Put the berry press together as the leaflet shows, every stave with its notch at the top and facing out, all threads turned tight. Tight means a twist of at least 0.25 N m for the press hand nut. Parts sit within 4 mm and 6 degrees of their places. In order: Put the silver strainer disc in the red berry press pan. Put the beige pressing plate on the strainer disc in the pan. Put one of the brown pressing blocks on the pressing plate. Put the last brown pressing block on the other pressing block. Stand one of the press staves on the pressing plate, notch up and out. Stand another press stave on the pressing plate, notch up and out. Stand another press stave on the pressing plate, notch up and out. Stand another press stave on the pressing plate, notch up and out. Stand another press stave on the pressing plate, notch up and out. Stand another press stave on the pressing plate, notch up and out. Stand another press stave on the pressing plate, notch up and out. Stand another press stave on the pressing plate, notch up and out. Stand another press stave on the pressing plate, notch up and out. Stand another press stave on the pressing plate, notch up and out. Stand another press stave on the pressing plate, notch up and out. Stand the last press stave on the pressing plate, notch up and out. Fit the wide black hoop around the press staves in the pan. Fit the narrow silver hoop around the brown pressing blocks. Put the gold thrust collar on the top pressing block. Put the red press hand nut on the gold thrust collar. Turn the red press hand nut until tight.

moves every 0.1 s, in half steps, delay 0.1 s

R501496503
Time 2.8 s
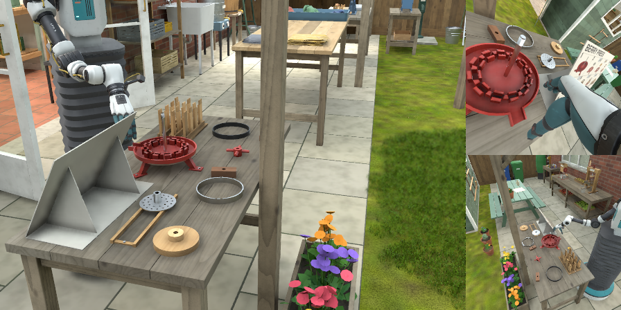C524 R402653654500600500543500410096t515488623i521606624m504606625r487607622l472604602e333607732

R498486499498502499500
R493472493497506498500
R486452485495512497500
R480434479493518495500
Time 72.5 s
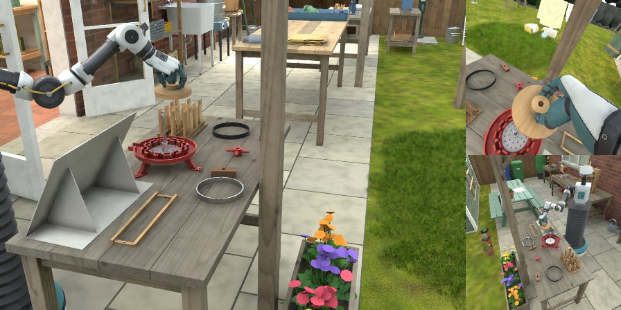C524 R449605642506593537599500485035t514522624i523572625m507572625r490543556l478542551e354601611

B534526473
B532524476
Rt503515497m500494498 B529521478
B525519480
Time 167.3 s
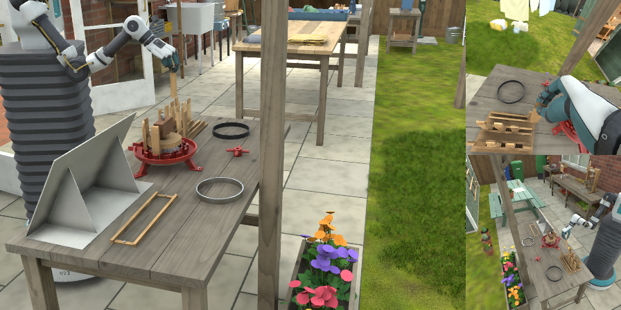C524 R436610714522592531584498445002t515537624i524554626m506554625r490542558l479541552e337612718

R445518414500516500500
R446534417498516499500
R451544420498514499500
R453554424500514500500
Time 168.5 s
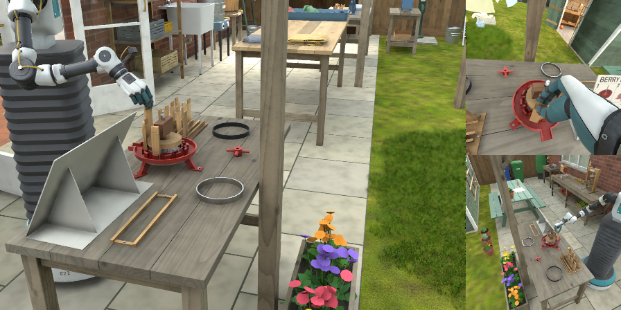C524 R421633668529592525569498427002t515537624i524554626m506554625r490542558l479541552e310603679

hold
hold
hold
hold
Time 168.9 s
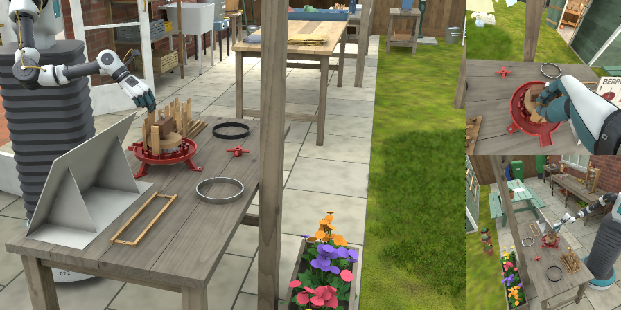C524 R422634667529592524569498427002t515537624i524554626m506554625r490542558l479541552e310604679

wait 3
R501496503
hold
R501498503
R501498503
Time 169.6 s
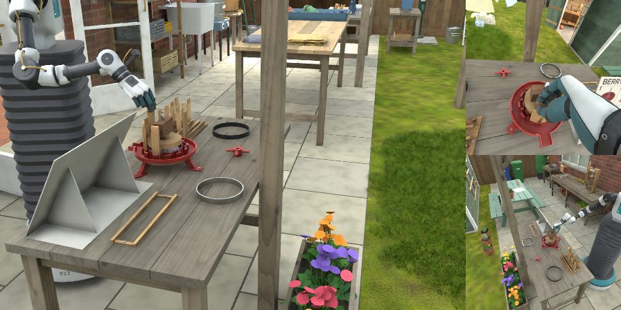C524 R422634667529592524568497427002t515537624i524554626m506554625r490542558l479541552e311604679

hold
hold
R502494501498504499500
R502494501499506497500
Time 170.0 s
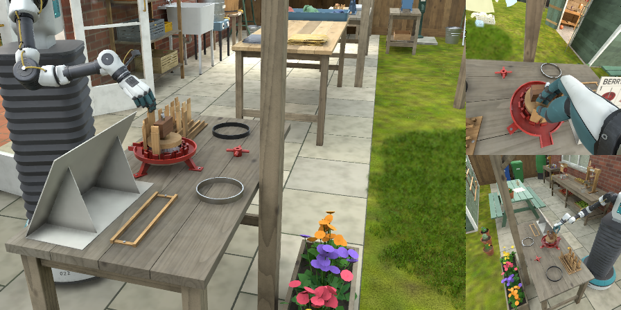C524 R422634667529592524568497427002t515537624i524554626m506554625r490542558l479541552e311604679

R501498503499506497500
R501500503
R501500503500502500500
hold
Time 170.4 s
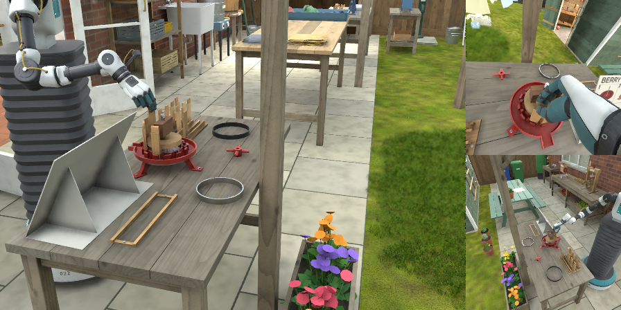C524 R423634667531592523566496425002t515537624i524554626m506554625r490542558l479541552e311605681

hold
hold
hold
R500500500
R498506499
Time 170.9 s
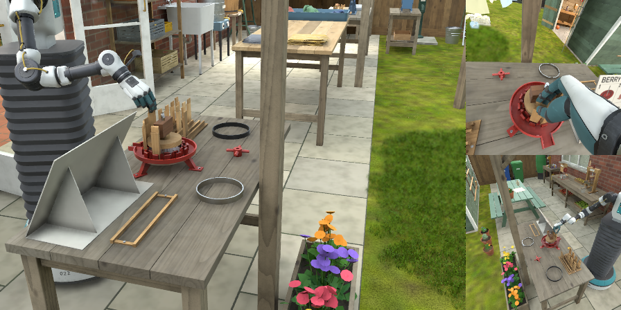C524 R423634667531592523565496424002t515537624i524554626m506554625r490542558l479541552e311605681

R499510502
R499512502
R499514502
R499518502
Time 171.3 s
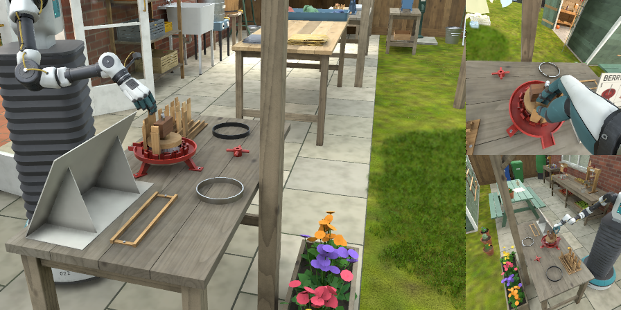C524 R423637666532592523565496424002t515537624i524554626m506554625r490542558l479541552e311606682

R499526502
R501526503
R501516503
hold
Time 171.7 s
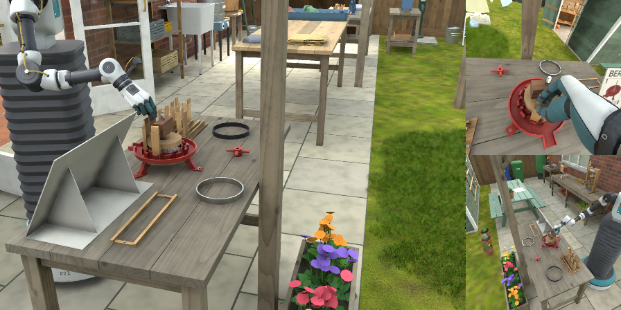C524 R423643666531592523565497424002t515537624i524554626m506554625r490542558l479541552e311608685

hold
Rt501506499m500497499
Rt500502500i500499500m500499500
R499498502t500499500i500501500m500501500
Rt500497500i500503500m500503500
Rt500495500i500505500m500505500
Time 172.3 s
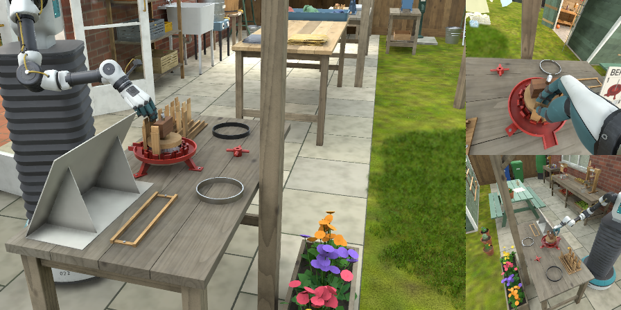C524 R423643666531592523565496424005t515535625i524555626m506556625r490542558l479541552e311608685

Rt500492500i500510500m500509500r500500502l500499503
Rt500496500i500508500m500507500
Rr500499506
Ri500501500l501498503
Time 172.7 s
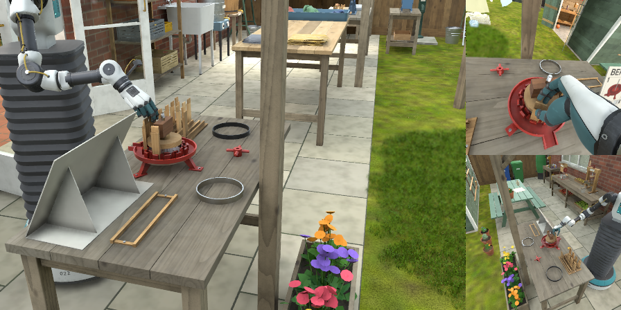C524 R423643666531592523565496424019t515529625i524563626m506563625r490541560l478540554e311608685

Rr500499505l501498503
Rr500500502l501499503
Rr500500502
R499492502
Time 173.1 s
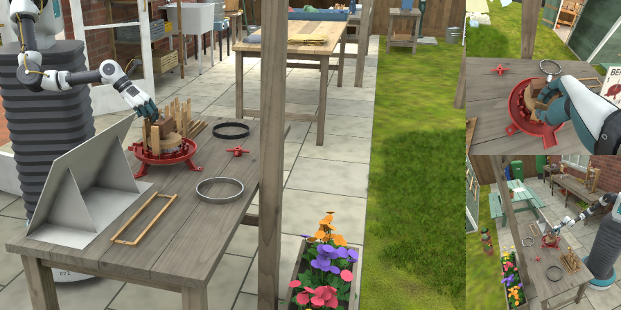C524 R423643666531592523565496424019t515530625i524564626m506564625r490540565l479538558e311608685

R497472505l500501501
R493450510499500502500
R493440524492500509500
R492444543486498517500
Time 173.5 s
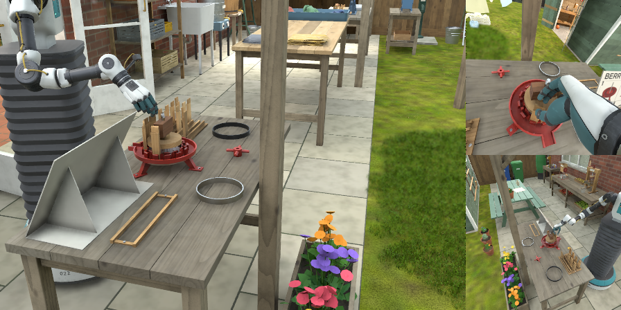C524 R421635668529593521565496424019t515530625i524564626m506564625r490540566l479539559e311607683

R494470559481498524500
R494496569477498530500
R495512574476498532500
R495512574474498531500
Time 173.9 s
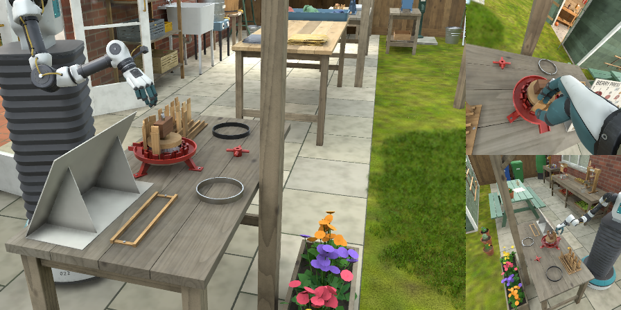C524 R419633681511599506567498426019t515530625i524564626m506564625r490540566l479539559e322614702

R493514573473498532500
R493514570475498534500
R493512570474498531500
R493512570475498529500
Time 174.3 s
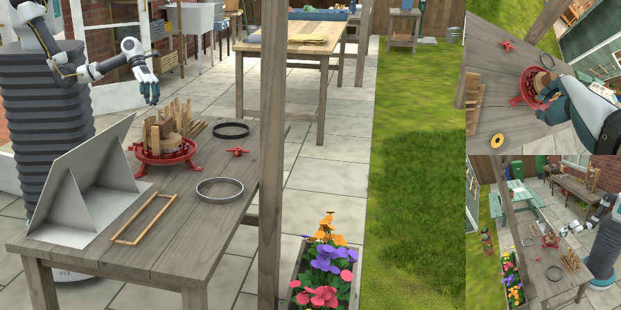C524 R417636695488598488568499427019t515530625i524564626m506564625r490540566l479539559e331616727

R494510559479500524500
R495506543485500519500
R495502521
hold
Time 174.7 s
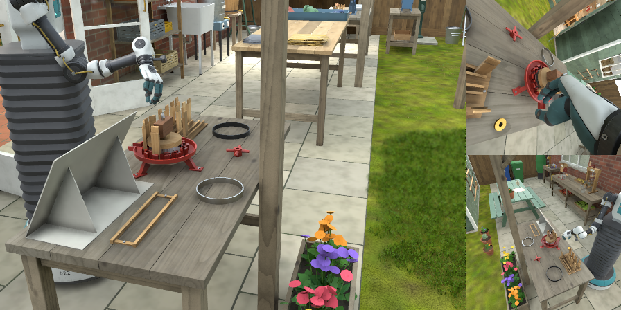C524 R416638703475594477569500427019t515530625i524564626m506564625r490540566l479539559e334614738

R497498501500500500500
hold
hold
B497497506
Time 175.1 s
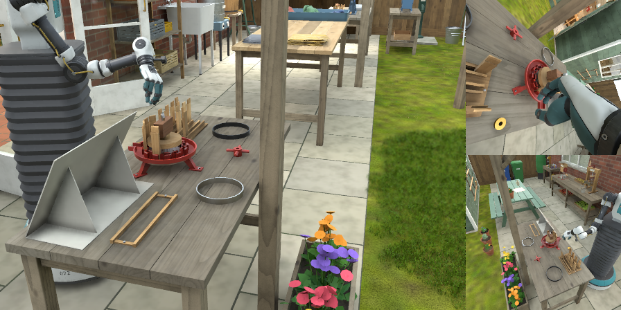C524 R416638703475594477569500427019t515530625i524564626m506564625r490540566l479539559e335614738

B493491517
B489483530
B485476540
B482471549
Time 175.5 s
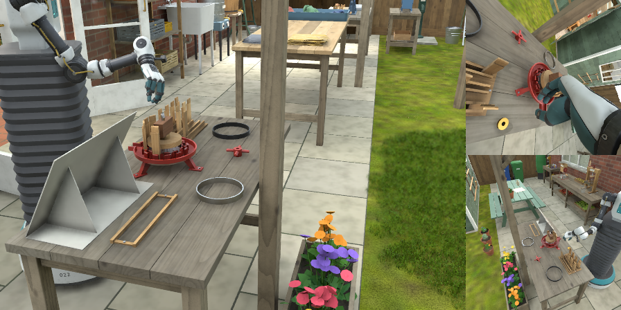C524 R418638707477594474574500433019t515530625i524564626m506564625r490540566l479539559e333614735

B479467557
B477464564
B476462567
B476462566
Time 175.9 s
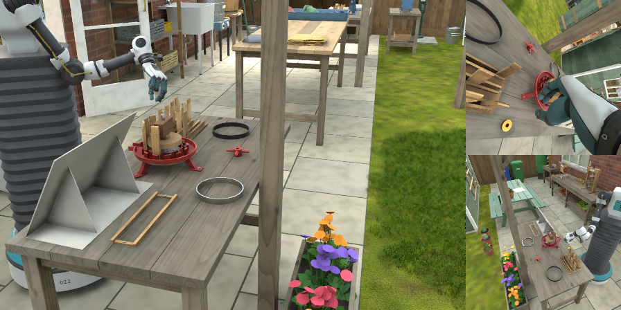C524 R420638713481594471584500446019t515530625i524564626m506564625r490540566l479539559e332614729

B477463564
B478464561
B481469554
B484474545
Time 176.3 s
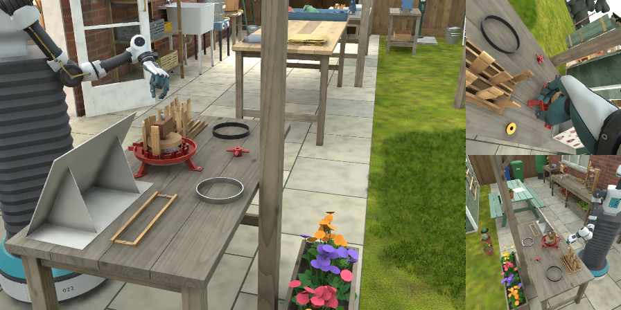C524 R421638722487594468593500464019t515530625i524564626m506564625r490540566l479539559e332614720

B487481534
B491487523
B496494511
hold
